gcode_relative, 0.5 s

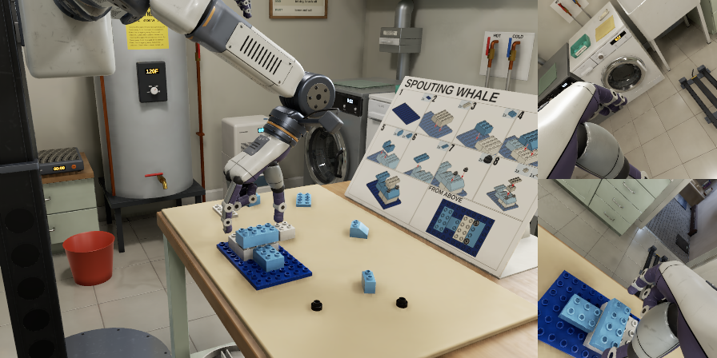R 232 -595 78, 0 1 -100, -100 -1 0, 52, tips 15 1 124, 14 91 125, 7 44 66, -10 42 58, -22 41 53. L 560 256 400, 0 0 -100, -100 0 0, 96, tips 15 12 123, 21 -106 124, 4 -106 125, -13 -107 122, -28 -104 102. Base. Camera -79 -1262 390, 43 85 -31, 89 -45 0

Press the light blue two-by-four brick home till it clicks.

T1 G91 G1 X-35.2 Y-0.4 Z-2.2 A0.0 B0.0 C0.0 S52.4
T1 M100 (middle) 0.0 -0.3 4.5
T1 M100 (ring) 0.2 -1.1 4.1
T1 M100 (little) 0.2 -0.8 3.8
